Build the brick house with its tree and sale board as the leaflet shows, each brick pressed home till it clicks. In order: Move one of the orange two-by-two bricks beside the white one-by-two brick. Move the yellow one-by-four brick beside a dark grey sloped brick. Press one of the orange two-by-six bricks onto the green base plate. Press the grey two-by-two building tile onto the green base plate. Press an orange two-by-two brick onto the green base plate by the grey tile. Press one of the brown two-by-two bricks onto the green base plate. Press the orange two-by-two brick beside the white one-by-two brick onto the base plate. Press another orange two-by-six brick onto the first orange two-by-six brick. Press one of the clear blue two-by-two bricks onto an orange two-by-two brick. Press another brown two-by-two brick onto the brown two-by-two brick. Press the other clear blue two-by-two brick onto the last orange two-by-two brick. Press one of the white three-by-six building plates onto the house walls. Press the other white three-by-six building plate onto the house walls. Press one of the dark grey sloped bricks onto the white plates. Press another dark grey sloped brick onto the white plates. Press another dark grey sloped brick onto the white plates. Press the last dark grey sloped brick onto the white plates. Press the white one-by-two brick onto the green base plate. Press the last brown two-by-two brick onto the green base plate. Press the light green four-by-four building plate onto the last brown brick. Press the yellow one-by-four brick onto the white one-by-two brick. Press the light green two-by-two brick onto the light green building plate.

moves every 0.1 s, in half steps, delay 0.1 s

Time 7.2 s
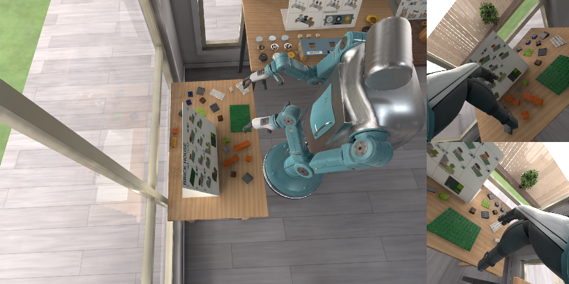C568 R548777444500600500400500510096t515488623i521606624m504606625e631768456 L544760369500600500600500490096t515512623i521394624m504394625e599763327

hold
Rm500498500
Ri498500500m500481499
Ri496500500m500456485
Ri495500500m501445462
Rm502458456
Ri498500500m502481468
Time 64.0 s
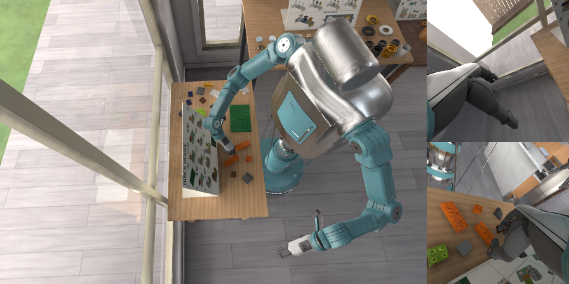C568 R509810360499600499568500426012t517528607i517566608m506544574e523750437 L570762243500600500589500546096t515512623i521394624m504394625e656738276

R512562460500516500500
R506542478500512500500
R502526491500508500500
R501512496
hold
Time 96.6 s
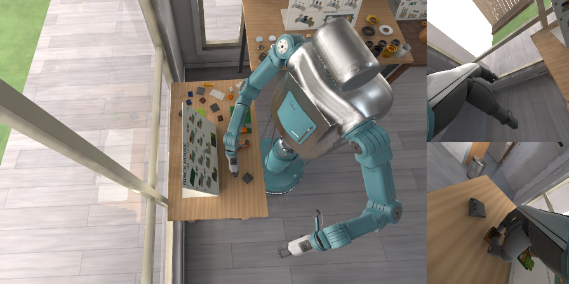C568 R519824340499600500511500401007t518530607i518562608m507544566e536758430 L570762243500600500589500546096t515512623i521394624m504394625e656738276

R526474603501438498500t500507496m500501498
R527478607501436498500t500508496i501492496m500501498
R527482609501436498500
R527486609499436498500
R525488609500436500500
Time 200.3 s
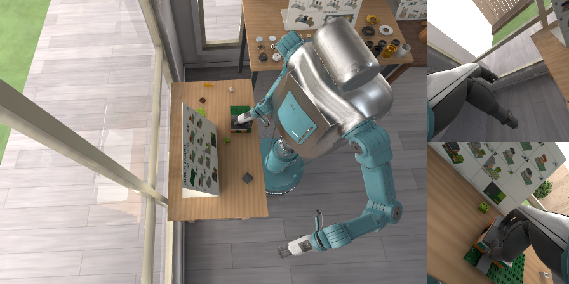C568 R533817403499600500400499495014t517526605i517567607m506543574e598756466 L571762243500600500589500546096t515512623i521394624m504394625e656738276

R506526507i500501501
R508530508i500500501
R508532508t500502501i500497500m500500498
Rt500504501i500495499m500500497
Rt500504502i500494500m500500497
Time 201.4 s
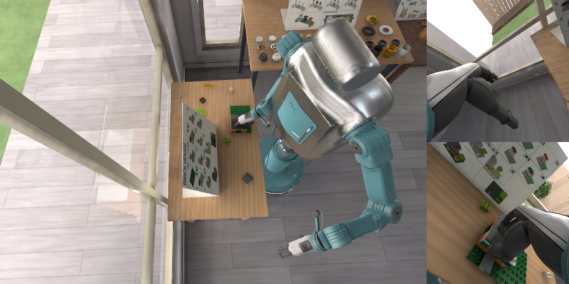C568 R534818403499600500400499495004t519533602i519562604m506543568e598756465 L571762243500600500589500546096t515512623i521394624m504394625e656738276

R496482501t499494503i499504502m500500503
R498478494t499494502i499505501m500500506e495500503
R501478487t498489501i498511500m500500506
R501478473498494501500t498488504i498514504m500500505
R502482454500482500500t498489504
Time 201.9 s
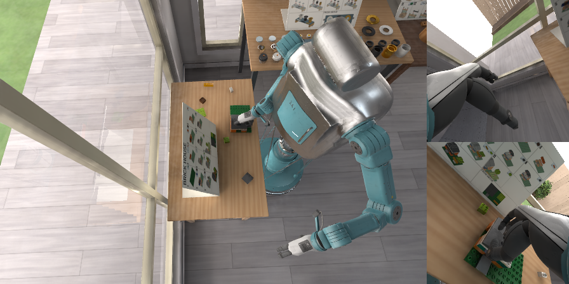C568 R533814403500600500400500495018t517524607i517570608m506543572e597757465 L570762243500600500589500546096t515512623i521394624m504394625e656738276

R502486439500466500500i499505503
R503492427500450500500
R504498422500438500500t500499500
R504500422499434498500
R504504422499432498500
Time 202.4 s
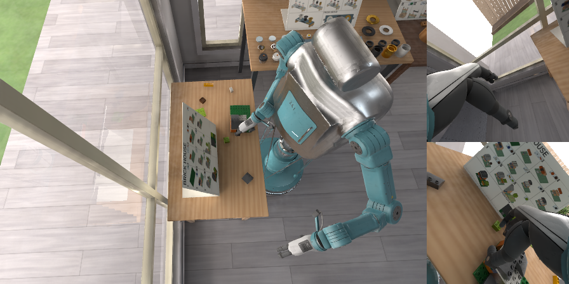C568 R534811386499600501408500461034t515513610i515581611m506543575e588761462 L570762243500600500589500546096t515512623i521394624m504394625e656738276

R503506420499430498500e397512488
R501508421498430499500e393508481
R502508423498430499500e395502470
R504508422499430498500
R503510420499430498500
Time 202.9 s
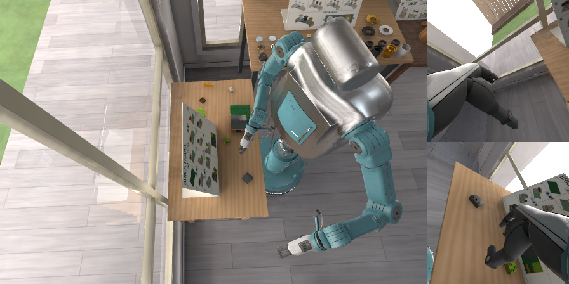C568 R535812365499600500448500414034t515513610i515581611m506543575e562764457 L570762243500600500589500546096t515512623i521394624m504394625e656738275

R503514420499430498500
R503516420499432498500
R502516423499432498500
R502516423499430498500
R502520423499430498500
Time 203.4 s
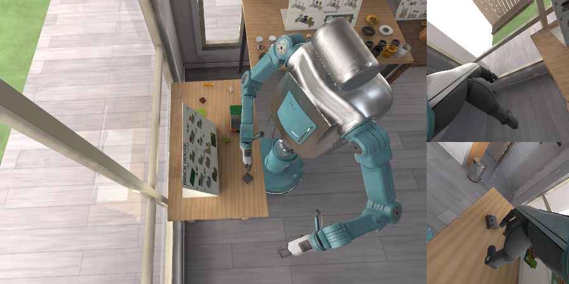C568 R536816345499600501509501400034t515513610i515581611m506543575e538760439 L570762243500600500589500546096t515512623i521394624m504394625e656738275

R503522425498430499500
R502522437498436499500
R500522452499444498500
R502520468499456498500
R502516485500470500500
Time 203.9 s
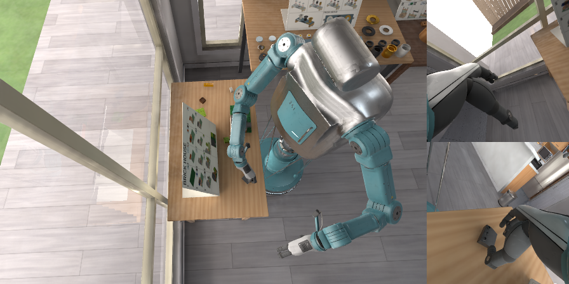C568 R536822328500600501563500422034t515513610i515581611m506543575e531751410 L570762243500600500589500546096t515512623i521394624m504394625e656738275

R501510496500484500500
hold
hold
hold
R506510507499500502500e494500508
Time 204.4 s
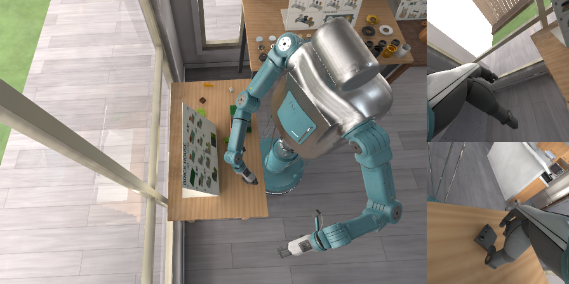C568 R537824326501600500574500432034t515513610i515581611m506543575e533748402 L570762243500600500589500546096t515512623i521394624m504394625e656738276

R512520513e491500513
R508524512e497500505
R503524505e504500493
R502520499e507498486
R500516500e505496486
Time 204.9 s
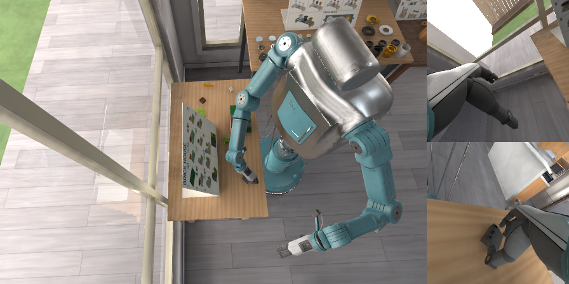C568 R538829328500600500574500432034t515513610i515581611m506543575e532748403 L570762243500600500589500546096t515512623i521394624m504394625e656738276

R498510501e503496489
R498508501t501503497i501497496e502498493
Rt501505496i501495496
hold
R500500500t500504498i500496499
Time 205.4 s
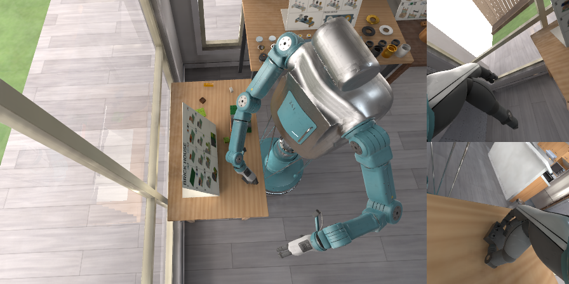C568 R538832328500600500574500432030t516515608i516578608m506543575e533747401 L570762243500600500589500546096t515512623i521394624m504394625e656738276

Rt499501500m500500499
Rt500503500i501495499m500500498
Rt500506499i501492498m500500497
Rm500500497
Rt501508498i501492498m500500497
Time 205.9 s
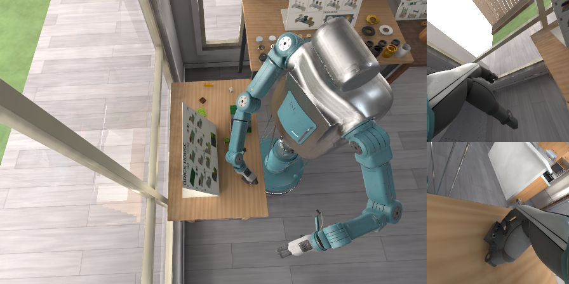C568 R538832328499600500574500432027t516518607i516575607m506543572e533747401 L570762243500600500589500546096t515512623i521394624m504394625e656738276

R500496500m500500497
R501492502500502500500m500500497
R498484507500512500500m500500497e471500533
R495476514498524499500e459500557
R493468527497540497500i501491498m500500497e454504585
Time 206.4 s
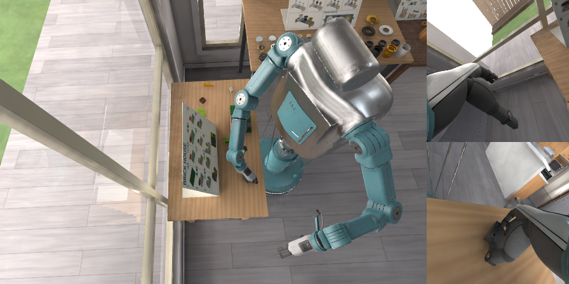C568 R538829328499600500570500428026t517518607i516575608m506543568e531747404 L571762243500600500589500546096t515512623i521394624m504394625e656738276

R492462539495552497500e459504602
R491460552495560497500m500500497e469506616
R491456560495564495500e491512620
R491454567493564496500e519524623
R488454570493566498500m500501499
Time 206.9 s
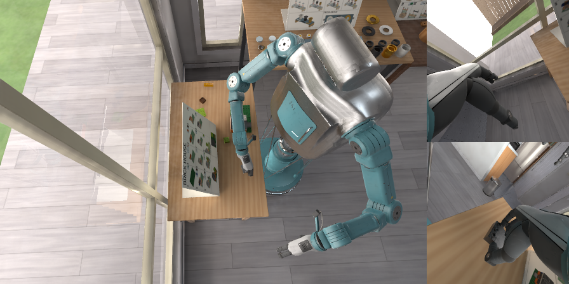C568 R535819341500600495526496404026t517518607i516575608m506543564e522749430 L570762243500600500589500546096t515512623i521394624m504394625e656738276

R484458573494566500500
R482462573494566500500
R485468566496566501500
R488472557497566503500
R490478546497560503500
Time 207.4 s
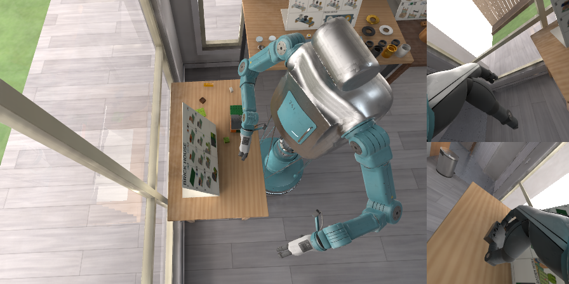C568 R531808359496599490468490406027t517518607i516575608m506544563e537756458 L570762243500600500589500546096t515512623i521394624m504394625e656738276

R491484538497550503500
R495492526499536502500
R498496515500522500500
R500500506500510500500
hold
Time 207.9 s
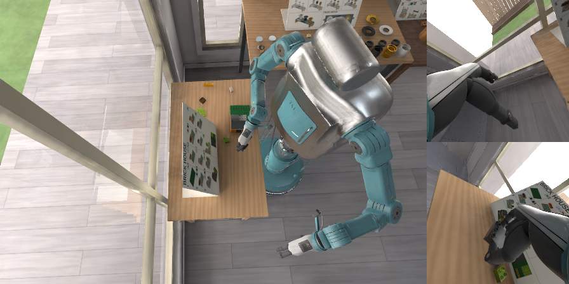C568 R530804366492599490439487422027t517518607i516575608m506544563e553760463 L570762243500600500589500546096t515512623i521394624m504394625e656738276

hold
R500500500
hold
B498498495
B492492481
B484485464
B478479451
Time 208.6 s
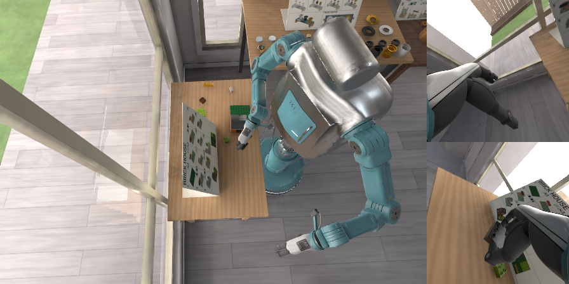C568 R530805369491599490437487424027t517518607i516575608m506544563e556760467 L567763245500600500590500544096t515512623i521394624m504394625e654738276

B475477447
B478479451
B484485464
B493493483
R499500496502502499500
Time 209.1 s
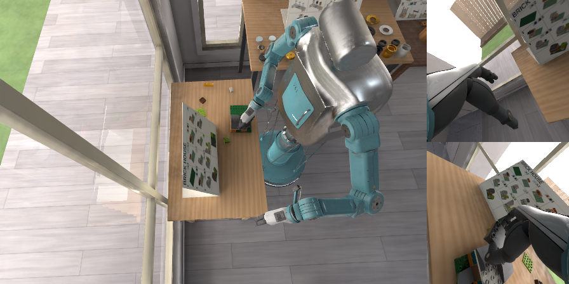C568 R534805399489599491424486436027t517518607i516575608m506544563e577760490 L550762271500600500596500527096t515512623i521394624m504394625e640738285

hold
hold
hold
R501500502
hold
